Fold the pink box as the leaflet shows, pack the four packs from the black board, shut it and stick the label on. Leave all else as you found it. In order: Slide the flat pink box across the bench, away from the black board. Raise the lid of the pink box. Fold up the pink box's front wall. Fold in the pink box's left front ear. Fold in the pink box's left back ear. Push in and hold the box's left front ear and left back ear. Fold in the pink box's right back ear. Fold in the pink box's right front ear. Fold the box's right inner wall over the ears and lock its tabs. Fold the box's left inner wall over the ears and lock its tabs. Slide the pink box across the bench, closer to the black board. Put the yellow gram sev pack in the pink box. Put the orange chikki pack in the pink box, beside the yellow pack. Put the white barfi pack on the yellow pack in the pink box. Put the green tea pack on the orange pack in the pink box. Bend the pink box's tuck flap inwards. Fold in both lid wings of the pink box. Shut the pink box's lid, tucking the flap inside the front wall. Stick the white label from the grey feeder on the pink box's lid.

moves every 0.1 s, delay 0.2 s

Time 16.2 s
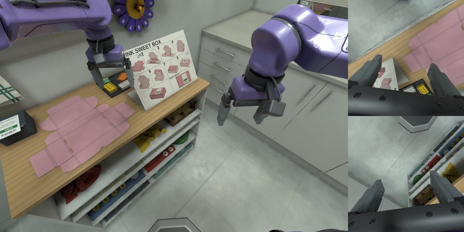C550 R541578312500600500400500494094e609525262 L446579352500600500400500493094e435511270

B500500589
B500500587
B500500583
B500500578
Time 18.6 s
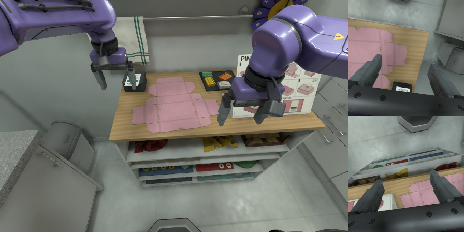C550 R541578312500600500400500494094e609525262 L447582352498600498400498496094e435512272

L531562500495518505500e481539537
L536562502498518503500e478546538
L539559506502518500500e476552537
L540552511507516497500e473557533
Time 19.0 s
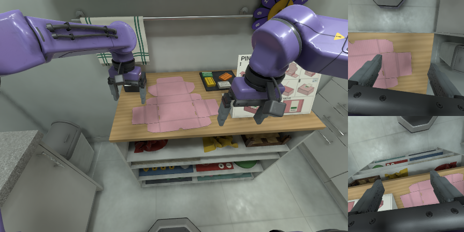C550 R541578312500600500400500494094e609525262 L455599351492599491401493512094e430521281

L538544517511512494500e471561529
L534535524515508491500e470564524
L526526531517503489500e470565518
L516518537519498488500e471564512
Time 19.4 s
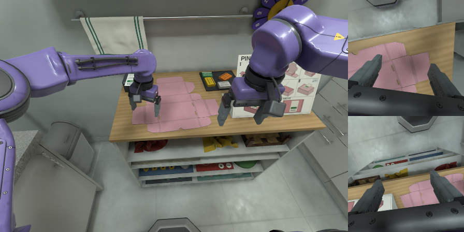C550 R541578312500600500400500494094e609525262 L467616354491600496405493529094e422538292

L504512540520493489500e472561506
L492507541520489490500e475555502
L483504540518487491500e477549498
Re500500500 L477502536516487493500e479542495
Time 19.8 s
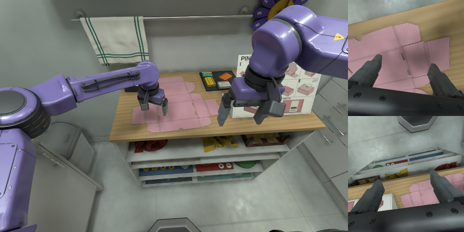C550 R541579312500600500400500494094e609525262 L474624364502599515404498529094e414558297

L476501530513488494500e483534494
L478501522510490496500e486524494
L484501514e492516496
hold
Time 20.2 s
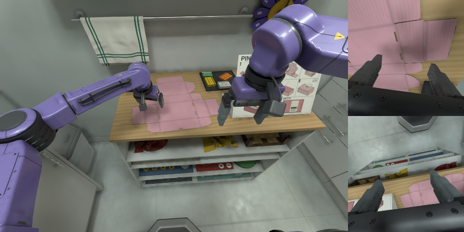C550 R541578312500600500400500494094e609525262 L468625376507594532401502516094e407572296

L497500503502499500500
L499500501
hold
hold
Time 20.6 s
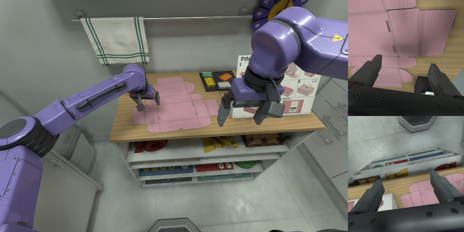C550 R541579312500600500400500494094e609526262 L464626379507592537401503511094e405576295

hold
R500500501
R499501503501501500500
R497503507502501500500e497503505
R495505512503502500500e495503508
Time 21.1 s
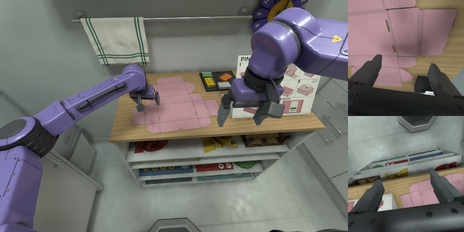C550 R541579312500600500400500494094e609526262 L464626379507592538401503511094e405576295

R492508517504503499500e494503512
R489510522506504500500e492503516
R486512526507504500500e491503520
R483515530508505501500e490505523
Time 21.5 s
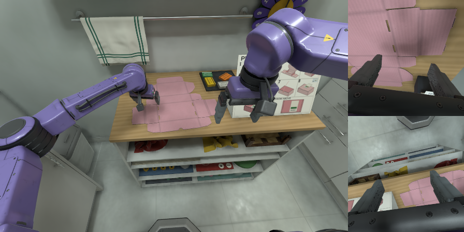C550 R540580315500600502400500495094e608526264 L464625379507592538401503511094e405576295

R479517533509505502500e488507527
R474520536509506503500e487510530
R469523538510506505500e485513532
R467521550515505508500e486516532
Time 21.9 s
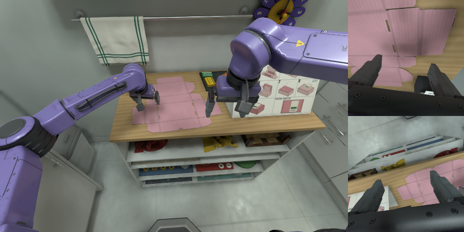C550 R535584324500600510400500500094e604527271 L464625379507592538401503511094e405576295

R469512570524504510500e489517528
R472499589533503513500e491519525
R473488600539501516500e493520523
R472479602542498518500e494522522
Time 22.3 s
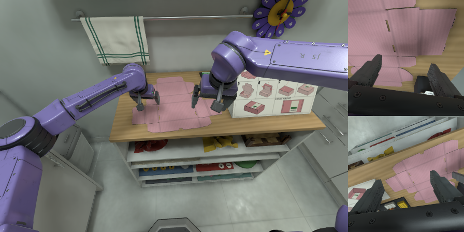C550 R525591341494596528401492506094e600531281 L464625379507592538401503511094e405576295

R469473598542495519500e494524522
R466469590542492520500
R463468578540487520500
R460470564538483519500
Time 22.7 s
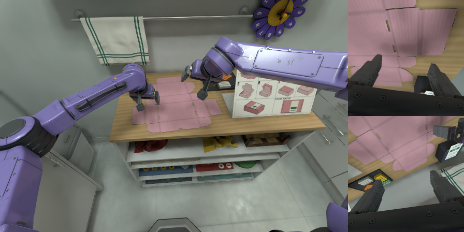C550 R517586369480577560403475499094e597537288 L464625379507592538401503511094e405576295

R459476549535478517500e492533520
R458486534531473514500e492536519
R457499518526469510500e491535517
R458517502521465506500e492540516
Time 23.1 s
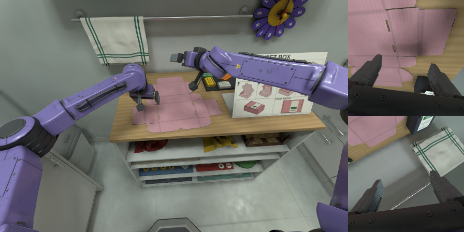C550 R503576393453538580414461468094e594546295 L464625379507592538401503511094e405576295

R462537488515462501500e492544515
R468559476509460495500e492547513
R477581466503460488500e491547511
R483598451497459483500e491548508 Le500499500
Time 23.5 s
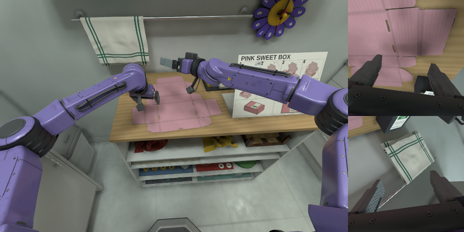C550 R490581394424517563435467432094e591557300 L464625379507592538401503511094e405576295

R482608425492456480500e494555503
R483611402489455479500e497561498
R491596404486462477500e499556494
R502567432483476476500e497535496
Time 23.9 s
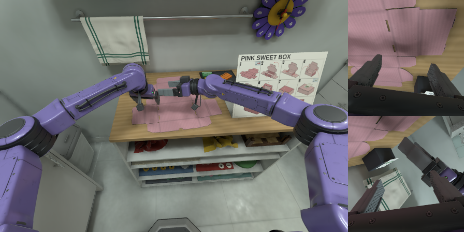C550 R484605382409529530462473412094e588572303 L464625379507592538401503511094e405576295

R511538465481492474500e493513501
R515521489482504472500e491497505
R519513502483511471500e490492506
R521509509486516471500e491488506
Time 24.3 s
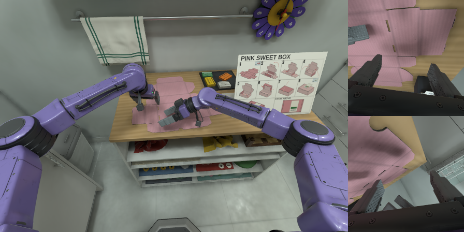C550 R483631357415552494484464408094e587585302 L464625379507592538401503511094e405576295

R524506515489519471500e490488506
R526504518492522473500e490490506
R527501521495524474500e491490505
R528498523497526476500e492491504
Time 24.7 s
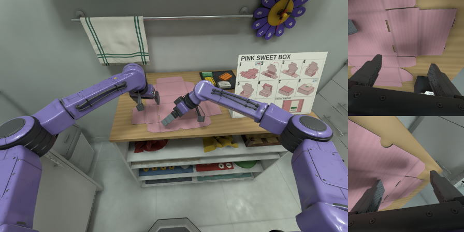C550 R490635359437578495456459420094e585582304 L464625379507592538401503511094e405576295

R528496525500527478500e492492504
R528493526502528481500e494492503
R526490526504527483500e493493503
R525488524505526486500e493492504
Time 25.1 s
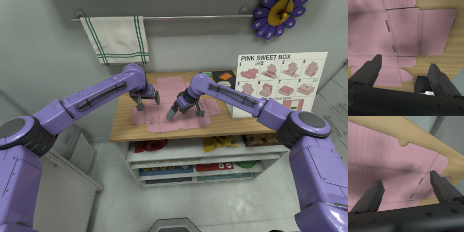C550 R499634367459591507427472437094e582580305 L464625379507592538401503511094e405576295

R523487523506524488500e493493504
R521486521506523490500e494494503
R518486519507520491500e495496502
R516487516507518493500e495495503
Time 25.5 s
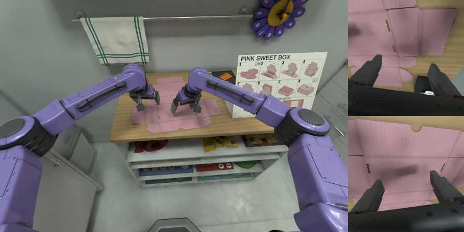C550 R505632373476595519411486456094e580578306 L464625379507592538401503511094e405576295

R514489513506515494500e496496502
R511490511505512496500e498496501
R509492508504509497500e497497502
R506494506503506498500e498499501
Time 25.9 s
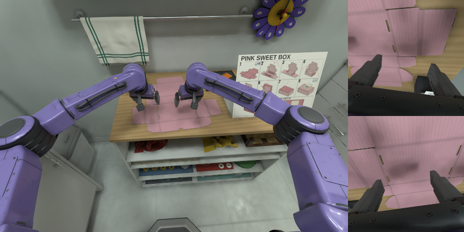C550 R511627379490595530403497477094e579576306 L464625379507592538401503511094e405576295

hold
hold
hold
hold
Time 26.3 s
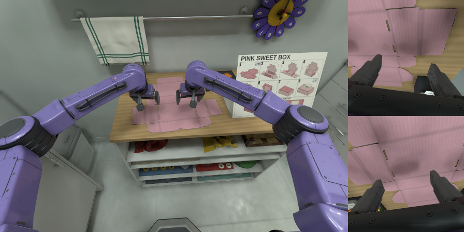C550 R513625381494594533401500483094e578576307 L464625379507592538401503511094e405576295

R500515500500500500481 L500509500500500500470
R500529500500500500466 L500518500500500500460
R500540500 L500526500500500500460
R500540501e497519499 L500529500500500500460
R500534500 L501529500500500500460
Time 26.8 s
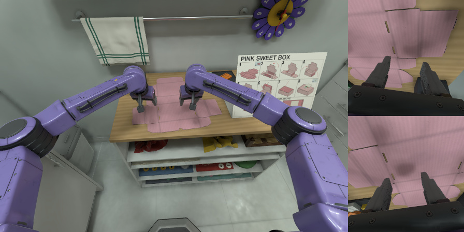C550 R513630382494594533401500484060e578577307 L464628380507592538401503511052e405576295

R500527500 L501527500500500500477e502513499
R500520500 L500524500e502513499
R501516500 L500522500e502512499
R500510500 L500519500e502510499
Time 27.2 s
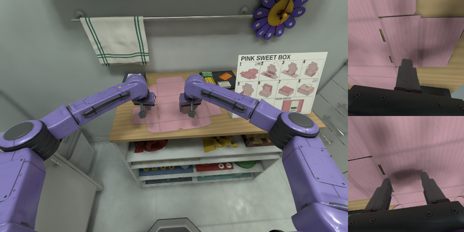C550 R513641382494594533401500484060e577582306 L464637379507592538401503511000e406580295

L500517500
L500512500
hold
hold
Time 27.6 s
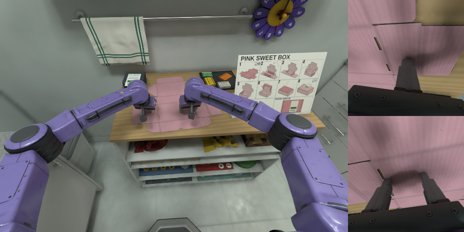C550 R513643382494594534401500484060e577583306 L464643380507592538401503511000e407583295

hold
R500505491499501500500 L500505493498500500500
R499505483499502500500 L499505485496500500500
R498505472 L497506475494500500500
R495506464499502500500e517501494 L495506468493500500500e482501491
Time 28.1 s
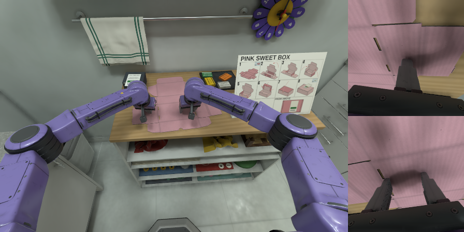C550 R513643381494594535401500484060e577583306 L464643379507592539401503511000e406583295

R493506458499503500500e517501494 L491506462492500499500
R489506454e514500495 L488506459491500499500
R486506451498503500500e511499496 L485506457490500499500
R484506450498503500500e506499498 L483506457490500500500
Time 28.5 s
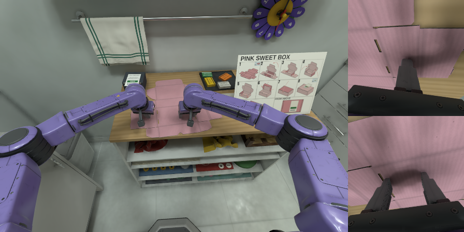C550 R512643371495593536401500487060e582583305 L463643370508594533401504510000e401583293

R482506452498503500500e502501499 L481506458491500500500
R481506454498503500500 L481506460492500500500
R482506460498503500500 L481506464
R483506465 L483506469
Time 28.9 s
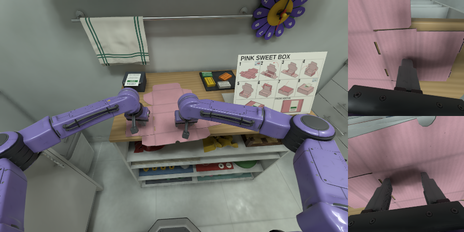C550 R507642357496593536401500489060e585582304 L458643357508596525401506510000e393582288

R488506476 L487505478
hold
R497506493
hold
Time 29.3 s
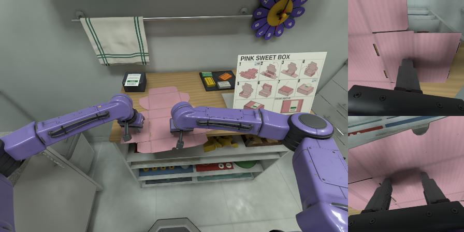C550 R503643347497593536400500492060e584581305 L454643349509597523401506510000e386581282

L498505499
hold
R498505495498498500500 L497505498
R496505491498494500500
R495505486e503506498 L496505497
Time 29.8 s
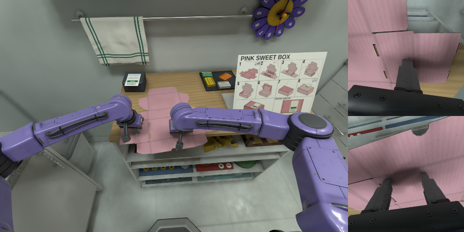C550 R502643346497593535400500492060e584580304 L453643348509597522401507510000e385580281

R494506482499498500500 L495505496
R494506480499503500500 L494505495
R494506480499506500500 L494505495
R495506483 L495505496
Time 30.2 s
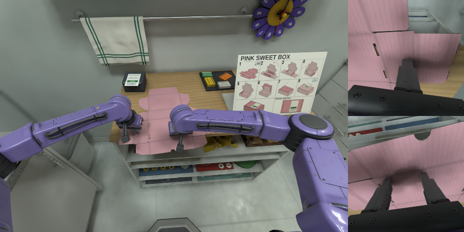C550 R501643344496594535401500488060e584581304 L453643347509597522401507510000e385580281

hold
hold
hold
hold
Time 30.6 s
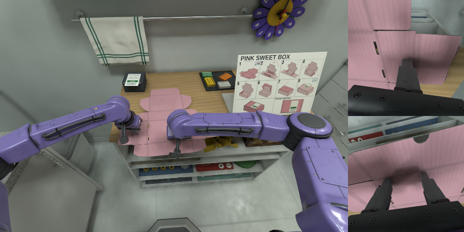C550 R500643339497593535400499493060e583581305 L452643346509597522401507510000e384580280

R503499500 L494494509500498492510
R507495501499498499500 L490483519501496484518
R512495504499497499500 L484475530501493475500e483503481
R513498506499496499500 L484470533502491468518e483507479
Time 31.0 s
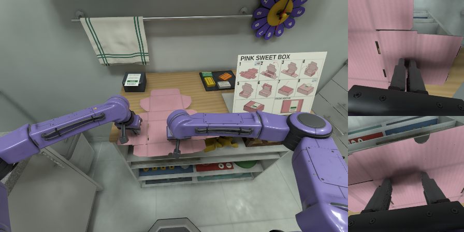C550 R500643338497594535400499493060e583580305 L452642347511597522401510509018e383580280

R511505504 L482472533502490463500e482512475
R508510502500498500500 L480475533503488459519e483516473
R503510500 L476479534504487455500
L474481535504486452518
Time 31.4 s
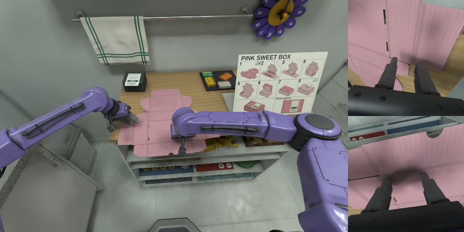C550 R504642339496594534401500490060e587580303 L448635355536590525407537502036e379581273

L477486538504486452500
R501502500 L484490541504486454514e511537498
L498497545504487458500e524543510
L512503546504489463503
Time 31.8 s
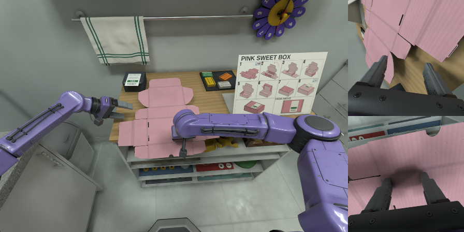C550 R505644340496594534401500489060e588581303 L440628367573557536441580492086e376588267

L529507544503491471500
L542508539502493478500
L552506532501496487500
L557504525500498493500
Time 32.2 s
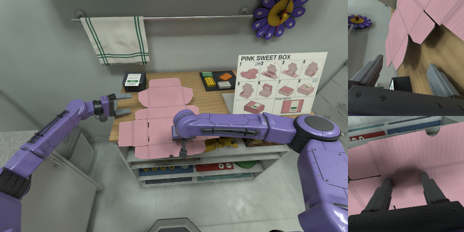C550 R505644339496594534401500489060e588581302 L443629381584525547476597491090e384601271

L556501520
R500499501501500500500 L551500515e529504519
R500492506506500501500 L536499510
R499483513513500502500e504500498
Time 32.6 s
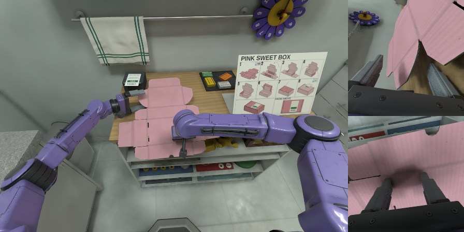C550 R505644339496594534401500489060e588581303 L457630389585517550485598491090e396605280

R498480522521500503500
R496482528527500503500
R496490531529500503500
R496498530527500503500
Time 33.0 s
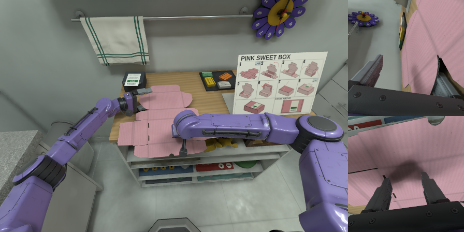C550 R504640344495588547401500489060e589581302 L465630391585517550485598491090e401606283

R497507524521500502500
R498513517515500501500e498516498
R499515509509500501500
R500515504 L500500500
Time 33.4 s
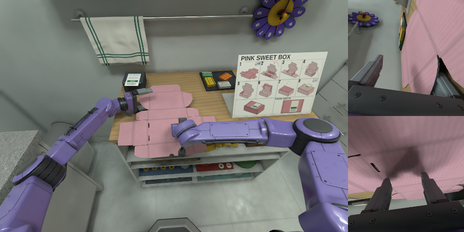C550 R503639352492572569401500489060e589583302 L466629391585517550485598491090e401606283

R500514502
hold
hold
hold
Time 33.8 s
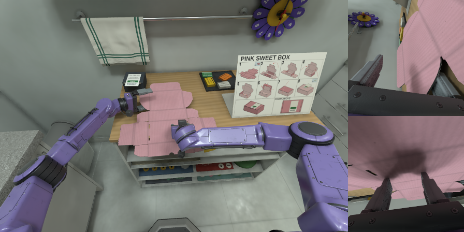C550 R503641355492567574401500489060e588586302 L466630391585517550485598491090e401606284

hold
L504490496511506506484
L507480490521513511475
L509468481530519514500
L509463475531522514500
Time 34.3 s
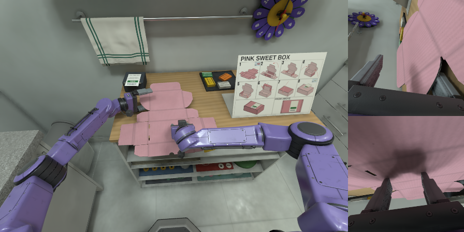C550 R503641355492566574401500489060e588587302 L466629391585517549484599493090e401606284

L509462467530523512500
L507464461528523510500
L506469455525522508500
L505474452523520506500
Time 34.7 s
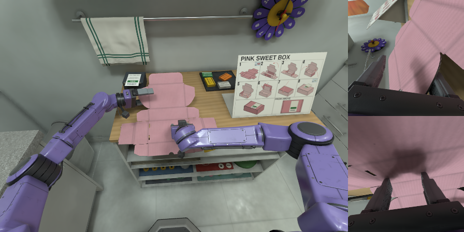C550 R503641355492566575401500489060e588587302 L468619384592517536472592529065e398603283

L505482449522518505500
L505488447522515505500e472496477
L505495447522512504500e470496472
L505501447522509504500
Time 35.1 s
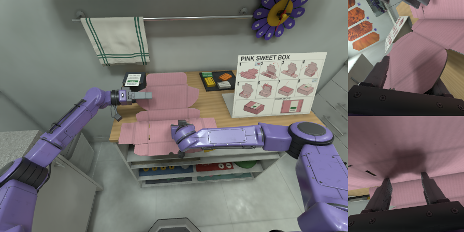C550 R503641355492566575401500489060e588587302 L470610370596517520474578558065e391602279

L505508450522506503500
L504512454521504503500e475498468
L504515460519503502500e479499470
L503516466517503502500
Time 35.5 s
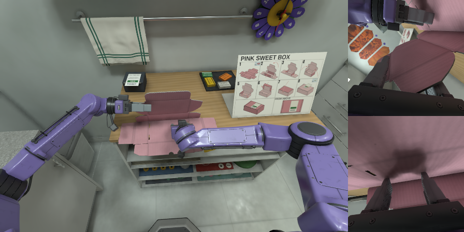C550 R503641355492566575401500489060e588587302 L472609353597518514478560577065e382601270

L503513477512502501500
hold
hold
hold
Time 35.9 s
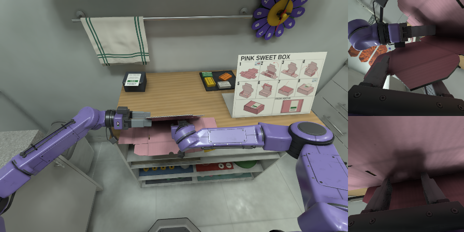C550 R503641355492566575401500489060e588586302 L473613341597517515479542588066e376600261

hold
L500501501
L499497513493500500500
L497489535483500498500
L494485557473498497500
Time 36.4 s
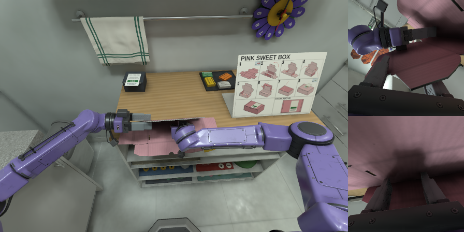C550 R503641355492566575401500489060e588586302 L473613340597517515479540589066e376601260

L490487573467495495500e532492549
L484495576467491495500e533492545
L477504574468487495500e531493537
R502513501492500499500 L466510564472485496500e523493527
